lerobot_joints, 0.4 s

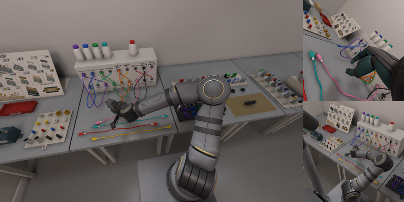R joints 35 52 81 129 41 -42 -79, 442 291 118, 32 23 -92, 75 53 39, 11, tips 13 23 104, 13 56 105, 6 37 62. Torso joints 569. Base. Head -10 51. Camera 15 146 675, 62 -11 -78, -17 -98 0
{"j1.pos": 35.3, "j2.pos": 52.2, "j3.pos": 81.1, "j4.pos": 129.3, "j5.pos": 41.0, "j6.pos": -42.0, "j7.pos": -78.8, "grip.pos": 13, "thumb_x.pos": 12.6, "thumb_y.pos": 22.8, "thumb_z.pos": 104.3, "index_x.pos": 13.1, "index_y.pos": 55.6, "index_z.pos": 104.9, "middle_x.pos": 5.6, "middle_y.pos": 36.8, "middle_z.pos": 62.1, "t1.pos": 568.6, "forward.pos": 0.0, "left.pos": 0.0, "turn_left.pos": 0.0, "pan.pos": -10.0, "tilt.pos": 50.9}

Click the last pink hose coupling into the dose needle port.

{"j1.pos": 30.0, "j2.pos": 69.0, "j3.pos": 76.9, "j4.pos": 122.1, "j5.pos": 42.9, "j6.pos": -35.4, "j7.pos": -69.2, "grip.pos": 13, "thumb_x.pos": 12.7, "thumb_y.pos": 23.1, "thumb_z.pos": 104.3, "index_x.pos": 12.7, "index_y.pos": 56.4, "index_z.pos": 104.8, "middle_x.pos": 5.6, "middle_y.pos": 36.9, "middle_z.pos": 61.6, "t1.pos": 568.6, "forward.pos": 0.2, "left.pos": 0.0, "turn_left.pos": 0.0, "pan.pos": -10.0, "tilt.pos": 50.9}
